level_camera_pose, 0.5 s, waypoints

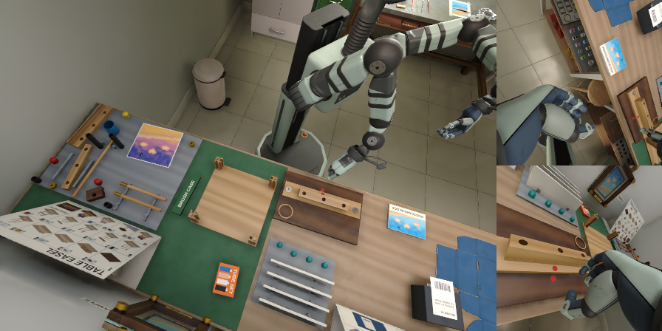R 371 855 349, 0 100 -5, -88 -3 -48, 19, tips 14 17 91, 14 61 92, 5 36 62, -8 34 55. L 752 717 479, -93 28 -26, -34 -91 24, 20, tips 12 -23 105, 18 -55 105, 3 -55 105, -10 -56 102. Base. Camera 962, 3 91 42, 100 -3 0
R593714337500600495412497452019t500500500i500500500m500500500r500500500 L688679370407528474466409524020t500500500i500500500m500500500r500500500 B500500500

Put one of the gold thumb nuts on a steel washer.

R593714337500600495412497452062t500477514i505524514m499540543 L688679370407527474466409524019m500501500
